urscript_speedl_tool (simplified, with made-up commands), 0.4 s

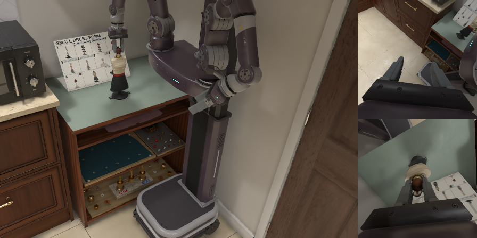R -272 788 1729, 1 100 -1, -92 0 -38, 29. L 111 651 1014, -68 70 22, 32 1 95, 69. Base. Camera 1884, 4 58 81, 100 -7 0

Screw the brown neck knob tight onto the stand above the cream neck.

right: speedl(in_tool([0.000, 0.001, 0.001, 0.00, -0.01, 2.00]), a=5)
right: rq_move(255)
left: speedl(in_tool([0.001, -0.001, 0.001, 0.00, 0.00, 0.00]), a=5)
left: rq_move(67)
set_base([0.001, 0.000, 0.001])
